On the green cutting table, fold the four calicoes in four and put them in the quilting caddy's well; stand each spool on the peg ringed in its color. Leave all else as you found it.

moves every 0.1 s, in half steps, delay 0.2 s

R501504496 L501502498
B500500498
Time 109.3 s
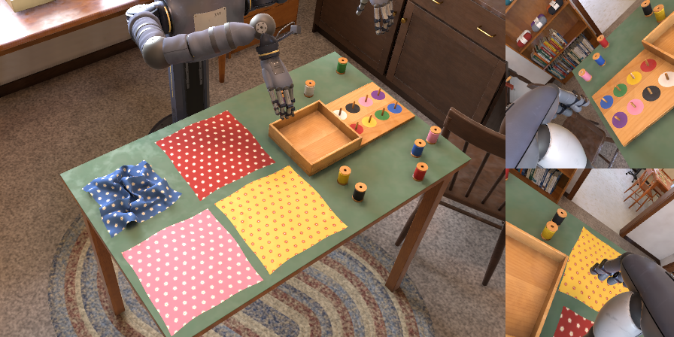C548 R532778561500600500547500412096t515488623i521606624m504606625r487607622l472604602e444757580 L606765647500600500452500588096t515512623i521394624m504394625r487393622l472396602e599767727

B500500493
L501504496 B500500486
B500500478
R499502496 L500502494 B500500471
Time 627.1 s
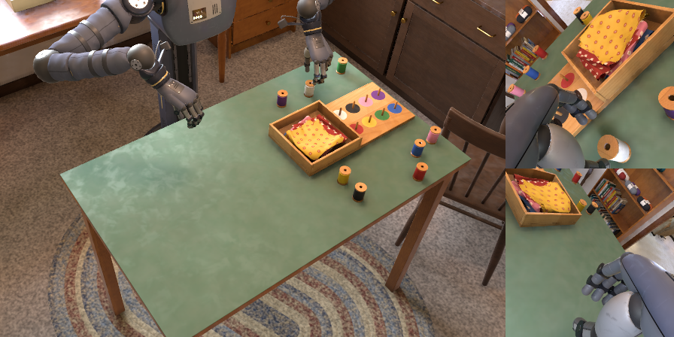C548 R465784547508600497594491466029t515525624i521569625m504569625r487570621l473572610e365765574 L563805624500600500458500591052t515487624i524420626m507419625r490460566l479461560e589770718

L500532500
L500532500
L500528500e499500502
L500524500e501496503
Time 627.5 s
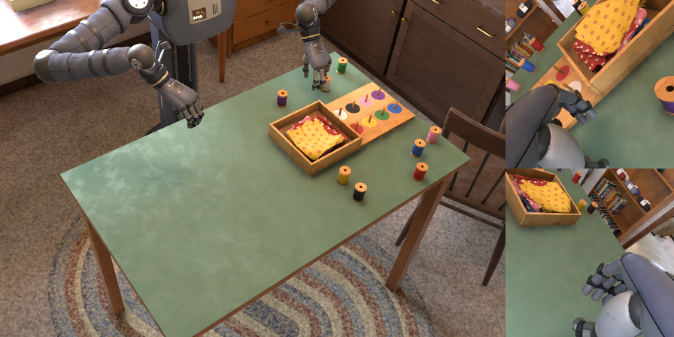C548 R465784547508600497594491466029t515525624i521569625m504569625r487570621l473572610e365765574 L563811625500600500456500590052t515487624i524420626m507419625r490460566l479461560e588772720

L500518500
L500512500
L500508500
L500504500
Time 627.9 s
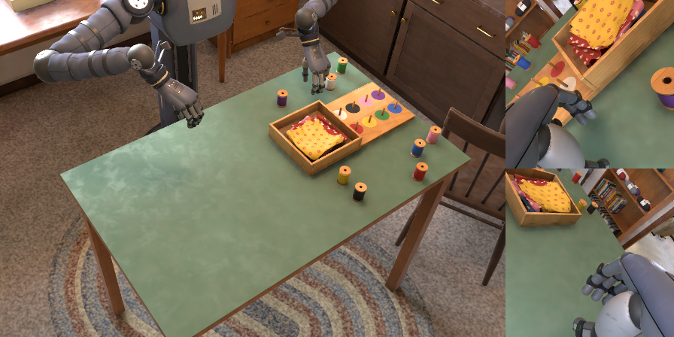C548 R465784547508600497594491466029t515525624i521569625m504569625r487570621l473572610e366766574 L563816625500600500456500590052t515487624i524420626m507419625r490460566l479461560e588772720

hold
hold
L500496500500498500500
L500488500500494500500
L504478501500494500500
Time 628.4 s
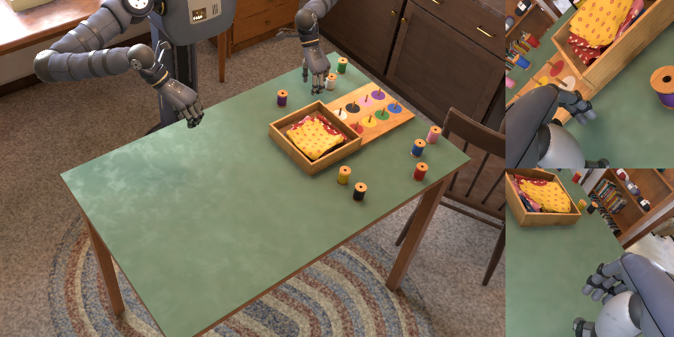C548 R465784547508600497594491466029t515525624i521569625m504569625r487570621l473572610e366766574 L563816625500600500456500590052t515487624i524420626m507419625r490460566l479461560e588773720

L509470503500494500500
L516470508502492501500
L521472512502492501500
L525476513501494498500
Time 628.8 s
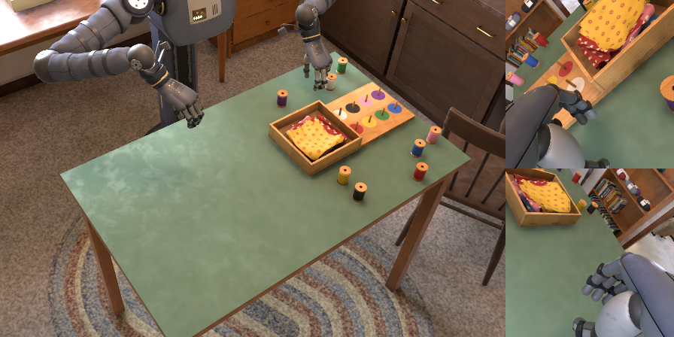C548 R465784547508600497594491466029t515525624i521569625m504569625r487570621l473572610e366766574 L564811626500600499451500587052t515487624i524420626m507419625r490460566l479461560e588771720

L529480514501494498500
L533486515500494500500
L535490516500492500500
L535494516500492500500
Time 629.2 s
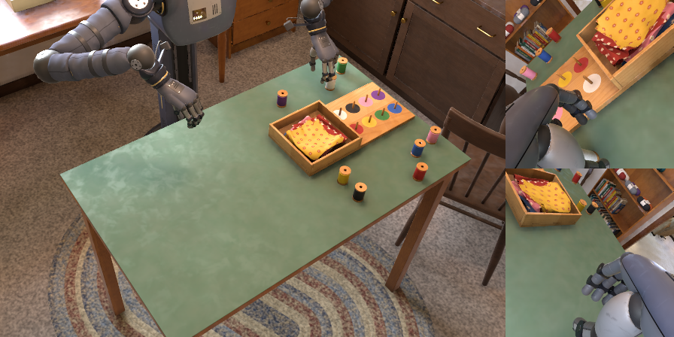C548 R465784547508600497594491466029t515525624i521569625m504569625r487570621l473572610e366766574 L570805629500600500447500585052t515487624i524420626m507419625r490460566l479461560e588767723

L535496516500494500500
L534502518500494500500
L532506517500494500500
L523508512
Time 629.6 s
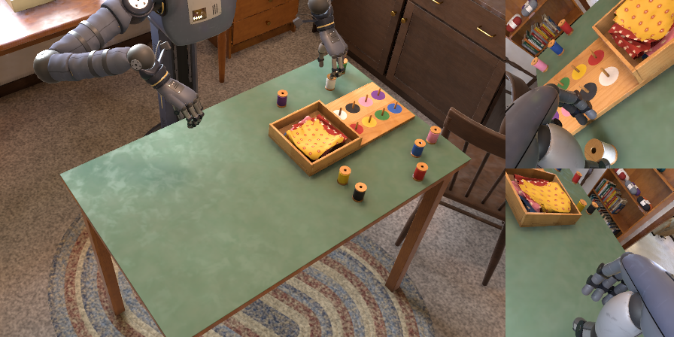C548 R465784547508600497594491466029t515525624i521569625m504569625r487570621l473572610e366766574 L577804632500600500443500582052t515487624i524420626m507419625r490460566l479461560e587763729

L514508507
hold
L503504499
hold
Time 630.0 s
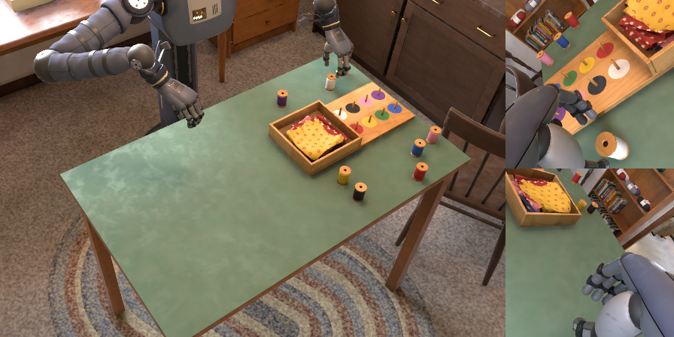C548 R465784547508600497594491466029t515525624i521569625m504569625r487570621l473572610e366766574 L582805635500600500441500581052t515487624i524420626m507419625r490460566l479461560e585760734

hold
L500512500
L500520500
L500526500
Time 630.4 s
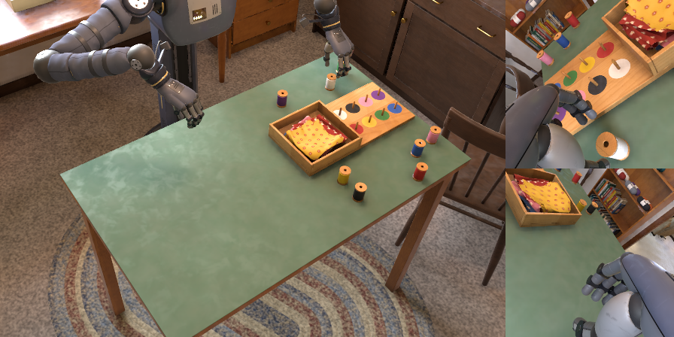C548 R465784547508600497594491466029t515525624i521569625m504569625r487570621l473572610e366766574 L582805635500600500441500581052t515487624i524420626m507419625r490460566l479461560e585760734

L502528501
L500528500
L500530500
L500528500
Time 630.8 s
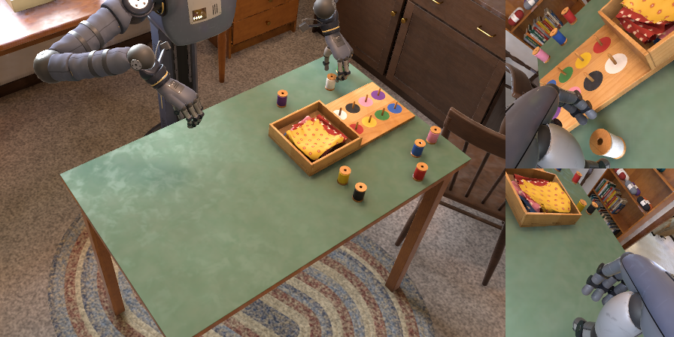C548 R465784547508600497594491466029t515525624i521569625m504569625r487570621l473572610e366766574 L582810635500600500441500581052t515487624i524420626m507419625r490460566l479461560e585761734

L501524498
L500518500
L498512499
hold
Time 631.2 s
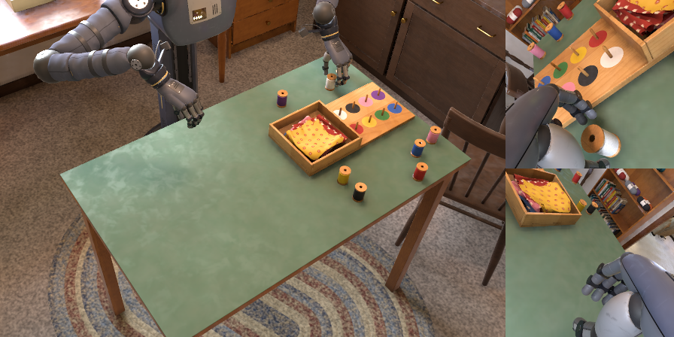C548 R465784547508600497594491466029t515525624i521569625m504569625r487570621l473572610e366766574 L582815635500600500441500581052t515487624i524420626m507419625r490460566l479461560e585762734

hold
L501502498t500496500i500504500m500504500
Lt500488500i500512500m500512500
Lt500488500i500512500m500512500
Lt500489500i500511500m500512500
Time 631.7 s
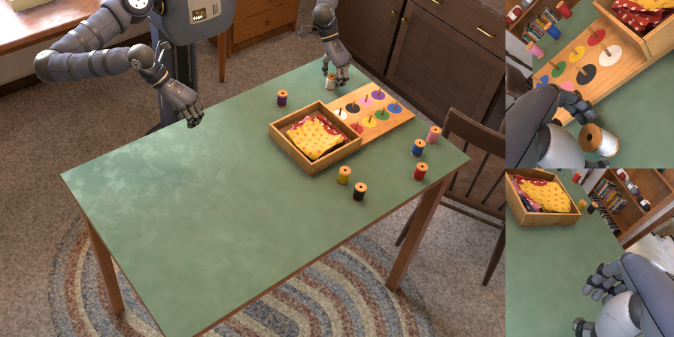C548 R465784547508600497594491466029t515525624i521569625m504569625r487570621l473572610e366766574 L582816635500600500441500581051t515486624i524421626m507420625r490460566l479461560e585763734

Lt500497500m500505500
Lt500500499i500502499m500500499
Lt501494498i499503498m500501498r500500498l500500498
Lt501488497i499505498m499504498r500500497l501500497
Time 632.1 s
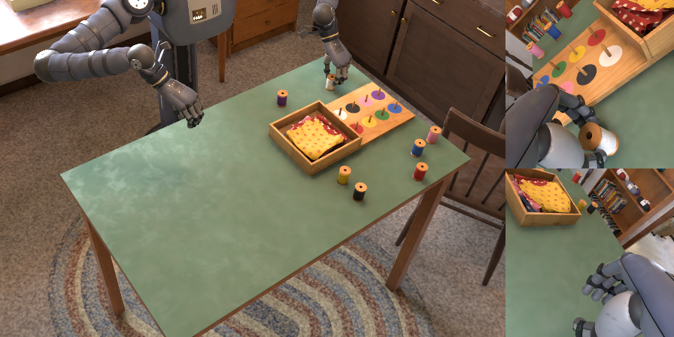C548 R465784547508600497594491466029t515525624i521569625m504569625r487570621l473572610e366766574 L582816635500600500441500581028t515476625i524432626m507433626r490460566l479461560e585763734

Lt501488498r500500497
Li499507499m500505499r500500497l501499497
Lt502489498r500500497
Li499508498m500505498r500500497l500500498
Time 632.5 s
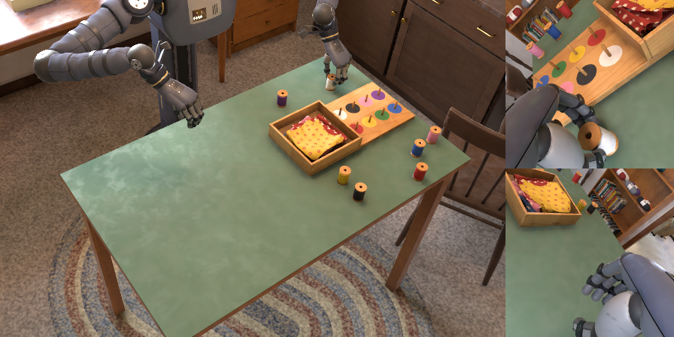C548 R465784547508600497594491466029t515525624i521569625m504569625r487570621l473572610e366766574 L582816635500600500441500581027t515475624i524432625m506434624r490460563l479461557e585763734

Lt502488497i499508498r500500497l500500498
hold
Lt501488497m500504499r500499497l500499498
hold
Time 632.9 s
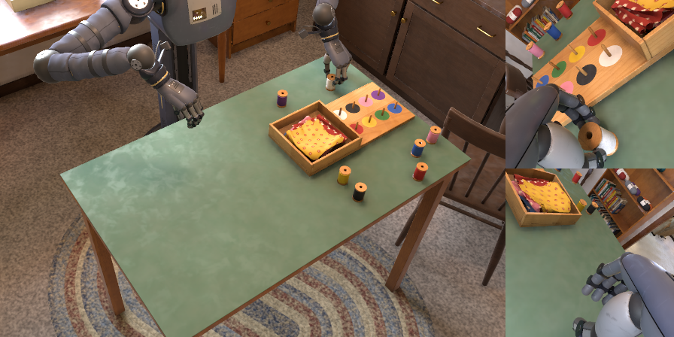C548 R465784547508600497594491466029t515525624i521569625m504569625r487570621l473572610e366766574 L582816635500600500441500581026t515475624i524433625m506434624r490460560l479460555e585763734

hold
Lr499499499l500499498
hold
hold
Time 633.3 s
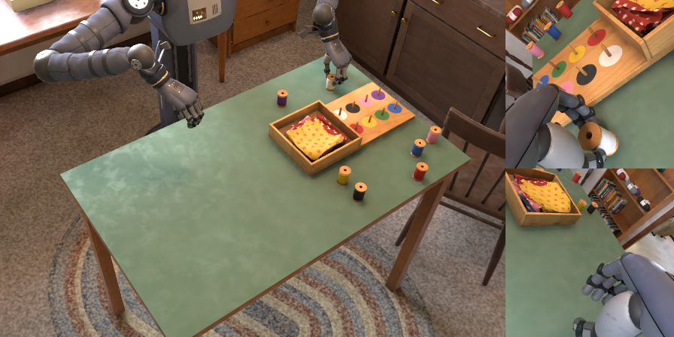C548 R465784547508600497594491466029t515525624i521569625m504569625r487570621l473572610e366766574 L582816635500600500441500581026t515475624i524433625m506434625r490459557l478459552e585763734

L500494500500498500500r500498499
L500486500500496500500
L499474496500496500500
L499466491500496500500
L499458485502496501500
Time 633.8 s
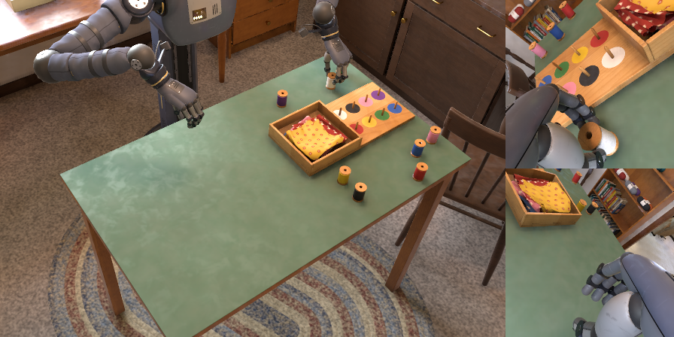C548 R465784547508600497594491466029t515525624i521569625m504569625r487570621l473572610e366766574 L582815635500600500440500580026t515475624i524433625m506434625r490457556l478458551e585763734

L501454477502496501500
L503456467500496500500
L503460461500496500500
L504464457
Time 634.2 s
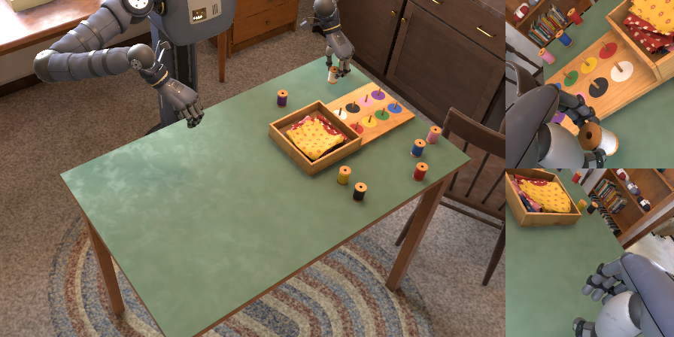C548 R465784547508600497594491466029t515525624i521569625m504569625r487570621l473572610e366766574 L583804631500600500437499578026t515475624i524433625m506434625r490457556l478458551e586763730

L504470453501496498500e514508439
L503478448e512508434
L504482446500496500500
L504488444500496500500
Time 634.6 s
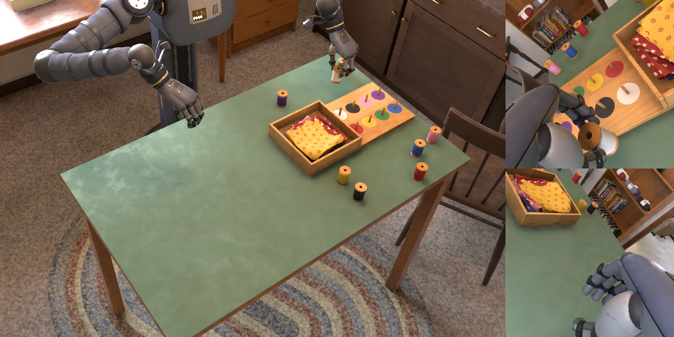C548 R465784547508600497594491466029t515525624i521569625m504569625r487570621l473572610e366766574 L584797622500600500435500576026t515475624i524433625m506434625r490457556l478458551e589767718

L507494443500496500500
L505500442500496500500
L504506444498496499500
L504512444499496497500
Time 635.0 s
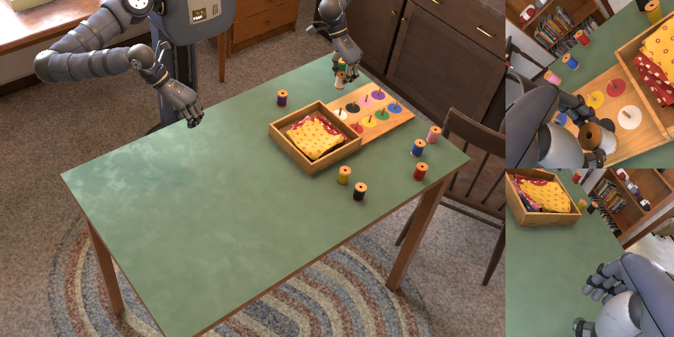C548 R465784547508600497594491466029t515525624i521569625m504569625r487570621l473572610e366766574 L585794610500600501433499574026t515475624i524433625m506434625r490457556l478458551e591769704

L505520449501496498500
L503528461500496500500
L503532473
L501528485
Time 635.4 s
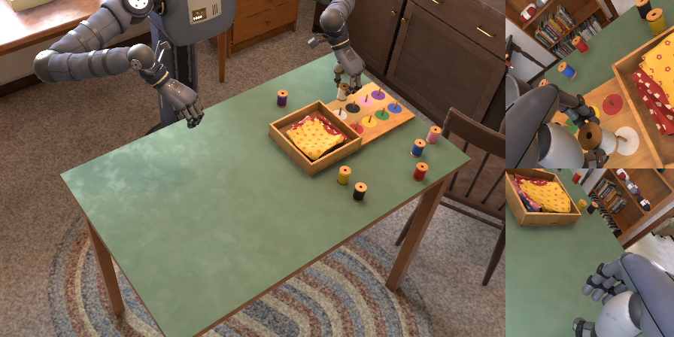C548 R465784547508600497594491466029t515525624i521569625m504569625r487570621l473572610e366766574 L586797599500600501431499572026t515475624i524433625m506434625r490457556l478458551e590772692

L500522494
L499514497
L500506500
hold
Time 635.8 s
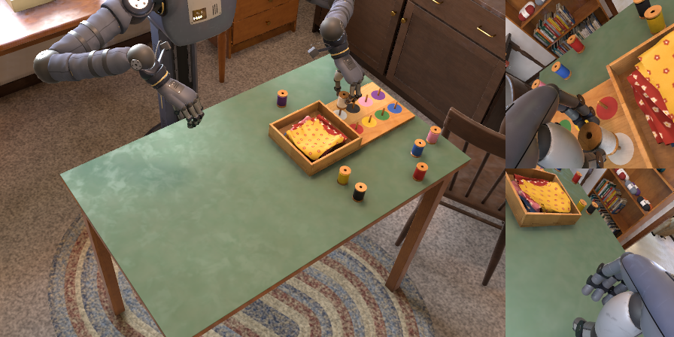C548 R465784547508600497594491466029t515525624i521569625m504569625r487570621l473572610e366766574 L586802596500600501431499572026t515475624i524433625m506434625r490457556l478458551e589775690

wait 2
L499504502
L499506502498500499500
L499510502
L500512500
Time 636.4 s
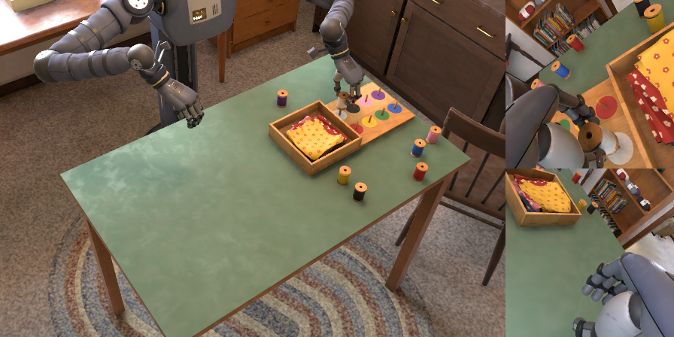C548 R465784547508600497594491466029t515525624i521569625m504569625r487570621l473572610e366766574 L586803596500600500431500572026t515475624i524433625m506434625r490457556l478458551e589775690

L500514500
L500514500
L500514500
L500512500
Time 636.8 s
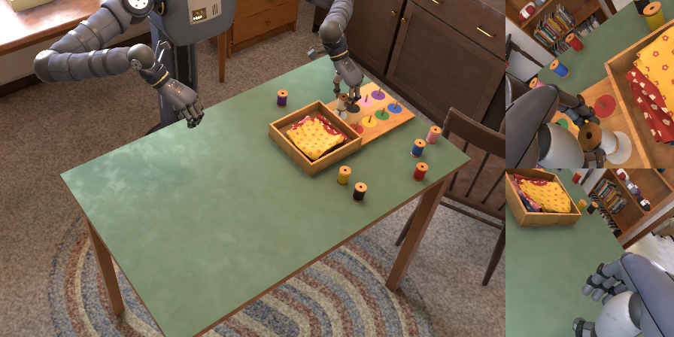C548 R465784547508600497594491466029t515525624i521569625m504569625r487570621l473572610e366766574 L586805596500600500431500572026t515475624i524433625m506434625r490457556l478458551e588776691

L500512500
L500514500
L500514500
L500514500
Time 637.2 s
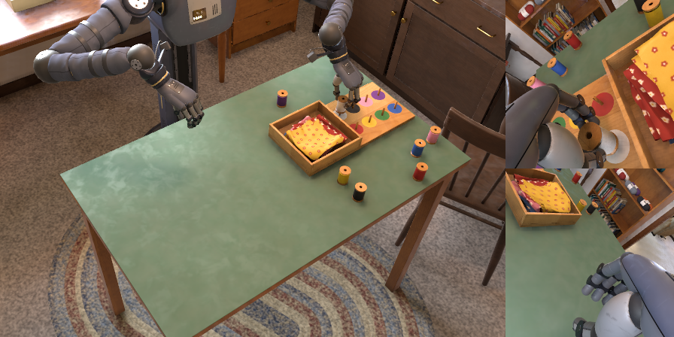C548 R465784547508600497594491466029t515525624i521569625m504569625r487570621l473572610e366766574 L586807596500600500431500572026t515475624i524433625m506434625r490457556l478458551e588777691

L498514499
L498514499
L498512499
L500514500
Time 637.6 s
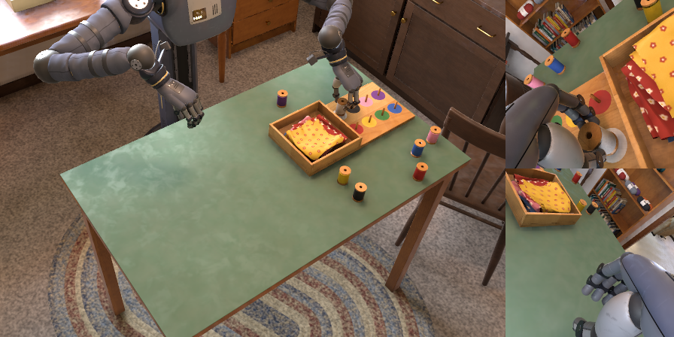C548 R465784547508600497594491466029t515525624i521569625m504569625r487570621l473572610e366766574 L586810596500600500431500572026t515475624i524433625m506434625r490457556l478458551e588778692

L500512500
hold
hold
Lt501490498i499507499
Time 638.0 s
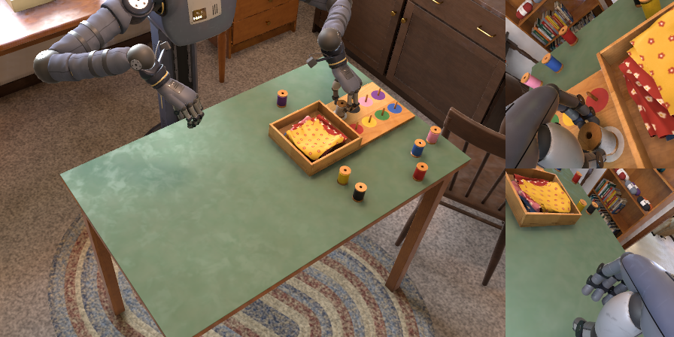C548 R465784547508600497594491466029t515525624i521569625m504569625r487570621l473572610e366766574 L586812596500600500431500572026t515475624i524433625m506434625r490457556l478458551e588779692

Lt501496499i499503499m500502499
Lt500501500i500499500m500499500
Lt500502500i500498500m500498500
Lt500503500i500497500m500497500
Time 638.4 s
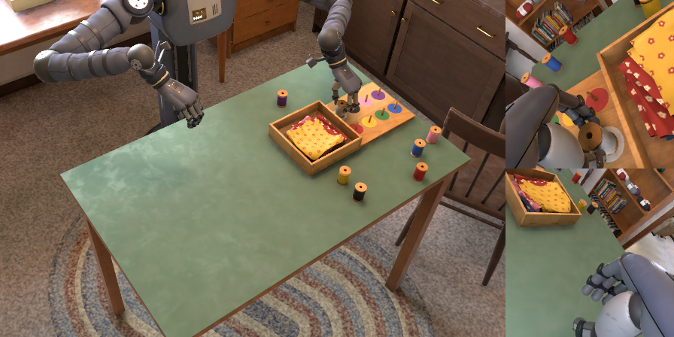C548 R465784547508600497594491466029t515525624i521569625m504569625r487570621l473572610e366766574 L586812596500600500431500572027t515475624i524433626m506434625r490457556l478458551e588779692

Lt500504500i500496500m500496500
Lt500509500i500490500m500489500r500501504l500501503
Lt500508500i500490500m500489501
Lr500502507l501502506
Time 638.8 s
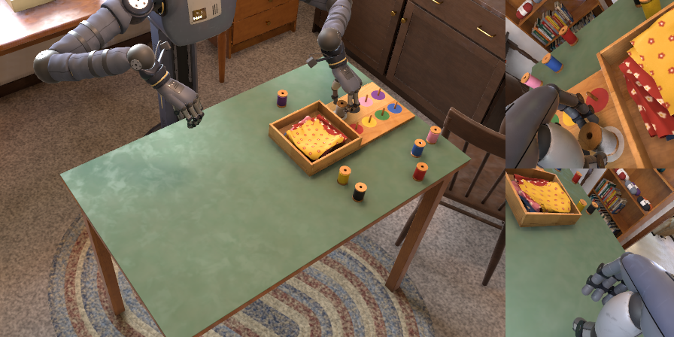C548 R465784547508600497594491466029t515525624i521569625m504569625r487570621l473572610e366766574 L586812596500600500431500572035t515479624i524428626m506430625r490457556l478459551e588779692

Lr500500504l500501504
Lm500499500r500499503l500500503
Lr500500502l500500502
hold
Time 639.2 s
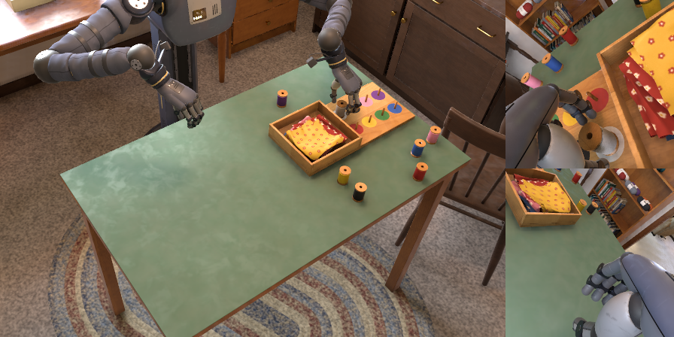C548 R465784547508600497594491466029t515525624i521569625m504569625r487570621l473572610e366766574 L586812596500600500431500572051t515486624i524420626m506420626r490459563l478461557e588779692

L501498498
L500488500r500501501l501500501
L500478500e506482496
L500470500r500501501
L500478500l500500501
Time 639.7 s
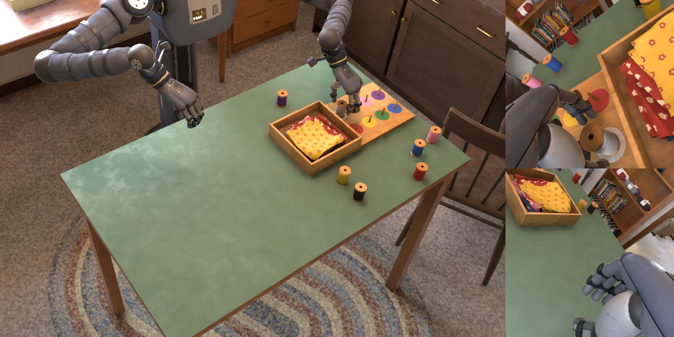C548 R465784547508600497594491466029t515525624i521569625m504569625r487570621l473572610e366766574 L586811596500600500431500572052t515486624i524419626m506420625r490459564l478461558e588778692

L498492499r500500501
hold
hold
L498490499
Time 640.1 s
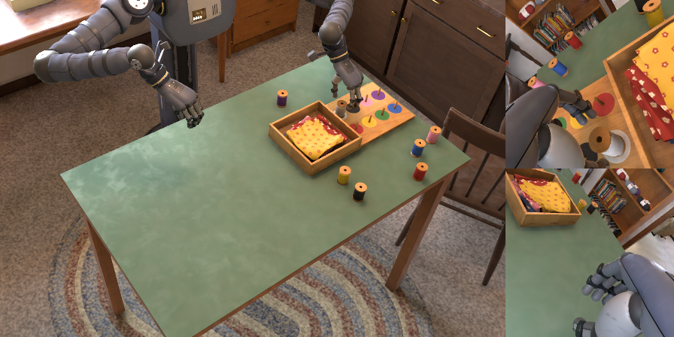C548 R465784547508600497594491466029t515525624i521569625m504569625r487570621l473572610e366766574 L586806596500600500431500572052t515486624i524419626m506420625r490460566l479461560e589776691

L493476502502502501500
L478466507502504501500
L463464510500504500500
L453468514
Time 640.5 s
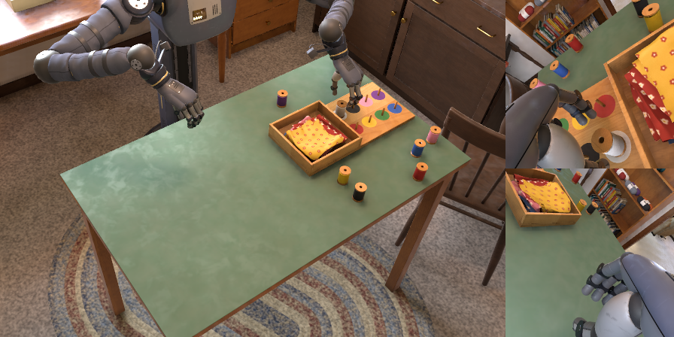C548 R465784547508600497594491466029t515525624i521569625m504569625r487570621l473572610e366766574 L585803597500600500431500573052t515486624i524419626m506420625r490460566l479461560e589775691

L446476515500502500500
L444484517502504501500
L443488518
L441494518500502500500
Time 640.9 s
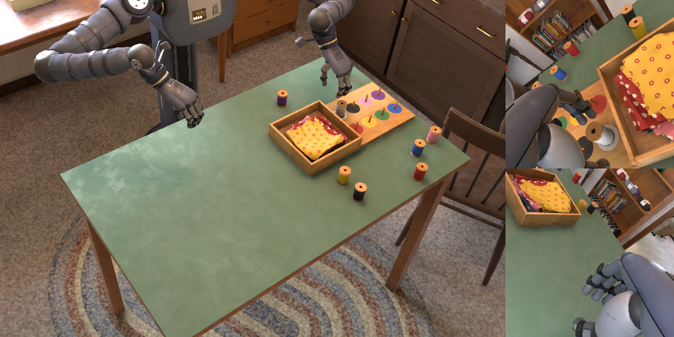C548 R465784547508600497594491466029t515525624i521569625m504569625r487570621l473572610e366766574 L576796599500600500432500574052t515486624i524419626m506420625r490460566l479461560e589773689

L439498517500504500500
L441500518
L441504518502502501500e496498480
L442508516502502501500
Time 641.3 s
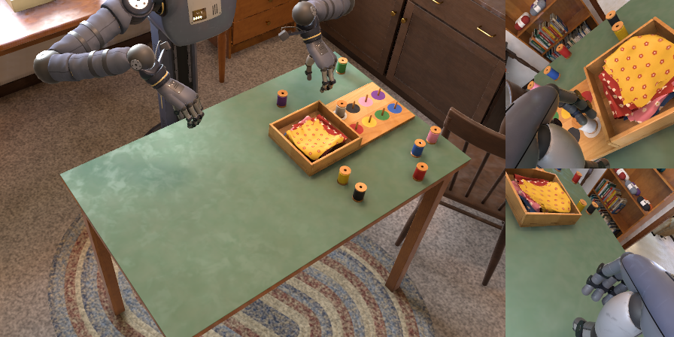C548 R465784547508600497594491466029t515525624i521569625m504569625r487570621l473572610e366766574 L562794603500600500435500576052t515486624i524419626m506420625r490460566l479461560e588774686

L442510516500504500500e497492478
L441516518e501484479
L445522517502502501500e500482477
L451530515502502501500e497488478
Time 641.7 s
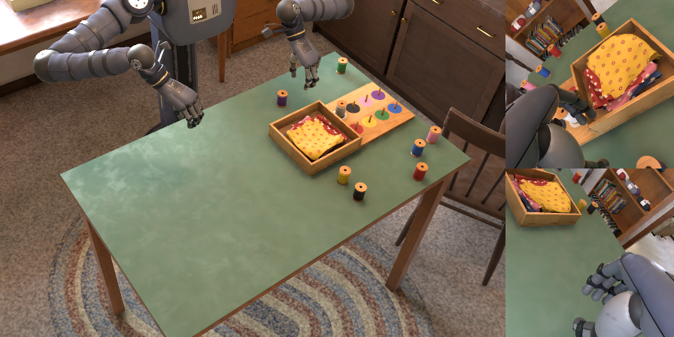C548 R465784547508600497594491466029t515525624i521569625m504569625r487570621l473572610e365765574 L550796607500600500436501577052t515486624i524419626m506420625r490460566l479461560e587774682

L456538512e496502482
L470536509
L485532506
L496520501
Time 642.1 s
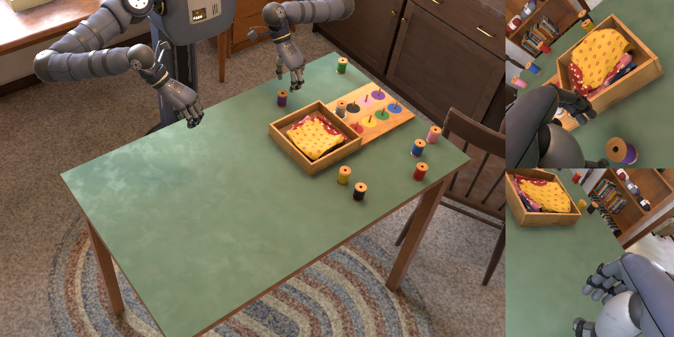C548 R465784547508600497594491466029t515525624i521569625m504569625r487570621l473572610e366765574 L540802610500600500437500578052t515486624i524419626m506420625r490460566l479461560e587772678

hold
hold
hold
L500510500500502500500
L502520501
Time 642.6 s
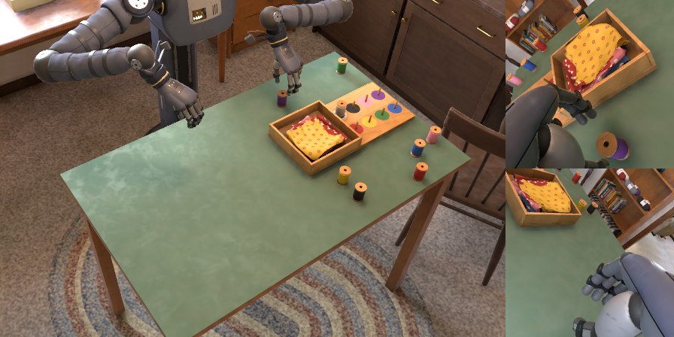C548 R465784547508600497594491466029t515525624i521569625m504569625r487570621l473572610e366766574 L539805610500600500437500577052t515486624i524419626m506420625r490460566l479461560e586775677

L501526503499502502500
L499528502
L500530500
L500528500
